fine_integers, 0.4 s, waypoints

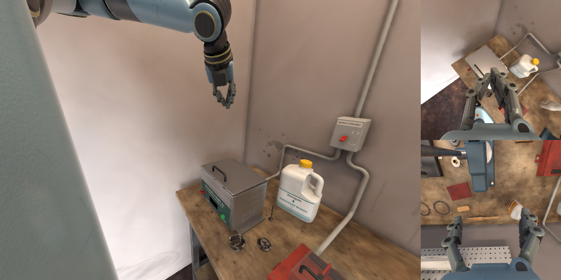R 628 -241 1275, 0 0 -100, 0 100 0, 104. L 409 465 1439, 51 42 -75, 74 -66 13, 0. Camera 118 80 1470, 49 81 -32, 86 -51 0
62844,-24113,127473,17,31392,2,10398,40852,46456,143856,-25153,-11948,-10251,0

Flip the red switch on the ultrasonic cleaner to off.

62854,-24090,127463,19,31398,4,10400,40071,48691,133926,-23938,-14756,-9609,45
